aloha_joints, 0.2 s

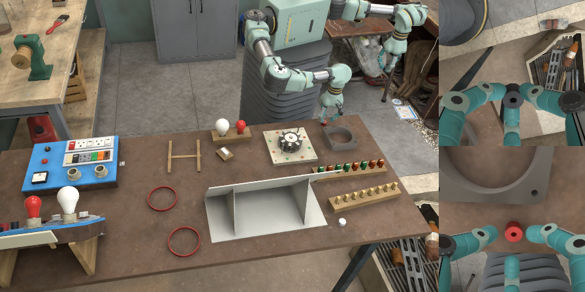R joints 85 18 -96 106 -128 102 9, 436 -27 846, 0 0 -100, -67 -74 0, 35, tips 0 -26 146, 22 13 146, -22 13 146. L joints 86 59 -66 123 -134 139 101, 392 292 1000, 0 0 -100, 1 100 0, 16, tips 0 17 146, 14 -8 146, -13 -8 147. Torso joints 322. Base. Camera 1303 -946 1903, -62 28 -73, 40 91 1
[1.505, 1.031, -1.147, 2.152, -2.330, 2.433, 1.767, 0.11, 0.000, 0.017, 0.146, 0.014, -0.008, 0.146, -0.013, -0.008, 0.147, 1.490, 0.319, -1.671, 1.855, -2.236, 1.776, 0.164, 0.25, 0.000, -0.026, 0.146, 0.022, 0.013, 0.146, -0.022, 0.013, 0.146, 0.322, 0.000, 0.000, 0.000]

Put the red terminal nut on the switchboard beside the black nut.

[1.505, 1.031, -1.147, 2.152, -2.330, 2.433, 1.766, 0.01, 0.000, 0.005, 0.141, 0.002, 0.001, 0.139, -0.001, 0.002, 0.140, 1.459, 0.323, -1.688, 1.856, -2.262, 1.753, 0.177, 0.25, 0.000, -0.026, 0.146, 0.023, 0.013, 0.146, -0.022, 0.013, 0.146, 0.322, 0.000, 0.000, 0.000]
